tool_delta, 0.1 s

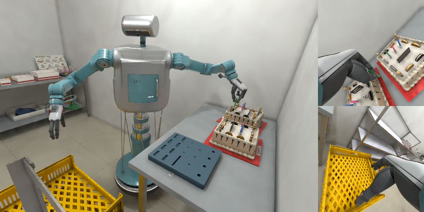R -508 471 726, 0 100 0, 19 0 -98, 96, tips 15 -12 123, 21 106 124, 4 106 125. L 502 316 918, -1 100 0, -74 0 67, 0, tips 15 -37 124, 16 -54 126, 6 -45 63. Base. Camera 506, 2 38 92, 100 -5 0

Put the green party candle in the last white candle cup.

R500500500 L445497509500499502500t501491497i502510496m500500500 B500500500
